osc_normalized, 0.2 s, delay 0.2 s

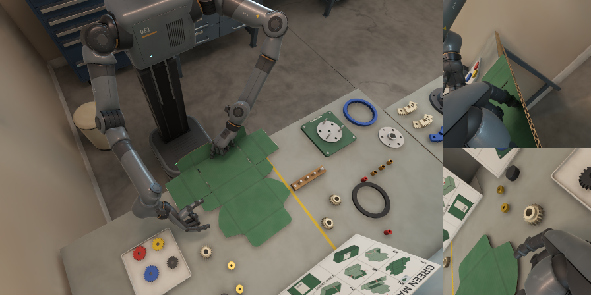R 711 -205 939, 16 97 -18, 71 -24 -66, 58, tips 17 -4 124, 28 97 125, 6 44 75, -13 40 66. L 504 29 876, 25 0 -97, -8 100 -3, 68, tips 17 11 122, 29 -104 124, 6 -44 75, -13 -40 67. Base. Camera 929 -283 1892, -39 27 -88, 55 83 2

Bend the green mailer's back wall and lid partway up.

[0.022, 0.031, -0.026, 0.011, -0.004, 0.001, -0.20, 0.000, 0.000, 0.000, 0.000, 0.000, 0.000, 0.000, 0.000, 0.000, 0.000, 0.000, 0.000, -0.002, 0.001, -0.022, 0.000, 0.000, 0.000, -0.43, 0.000, 0.000, 0.000, 0.000, 0.000, 0.000, 0.000, 0.000, 0.000, 0.000, 0.000, 0.000, 0.000, 0.000, 0.000]
